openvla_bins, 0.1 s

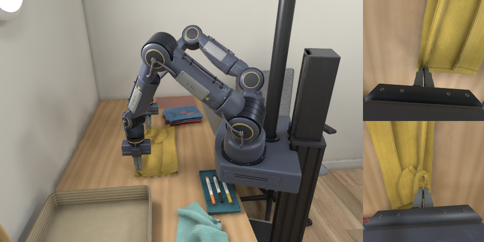R -168 27 1360, 2 90 44, -100 6 -7, 3. L -176 190 1105, 2 90 44, 100 -5 7, 3. Base. Camera 1473, -2 -90 -44

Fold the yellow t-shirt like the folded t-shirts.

126 128 128 128 128 128 2 128 128 128 128 128 128 0 128 128 128
